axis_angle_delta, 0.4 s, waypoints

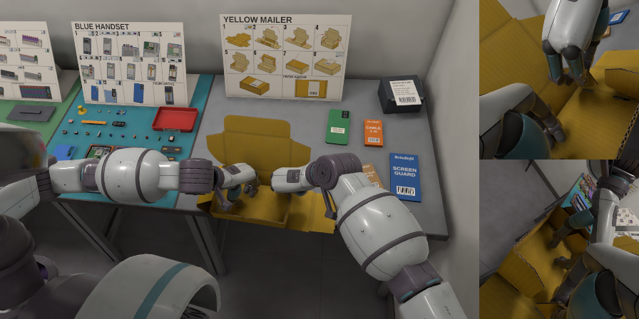R 601 -234 50, 38 3 -92, -7 100 0, 0, tips 20 48 152, 30 65 155, 6 67 153. L 562 -104 23, 1 -2 -100, -90 44 -2, 23, tips 21 -37 153, 30 -80 154, 6 -80 154. Base. Camera 22 -358 986, 55 25 -79, 29 -95 -10

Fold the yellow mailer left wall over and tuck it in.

right position: -0.8 -0.2 -0.9; rotation: 0.16 -0.99 0.00 3.4; gripper: 0.0; thumb: 0.3 1.5 -0.6; index: -0.1 -1.1 -0.4; middle: 0.0 -0.3 -0.1
left position: 0.1 0.0 -1.9; rotation: -0.03 -0.97 0.25 1.2; gripper: 2.6; thumb: 0.2 0.1 0.0; index: 0.0 0.1 -0.1; middle: 0.0 0.1 -0.1
base: 0.0 0.0 0.0
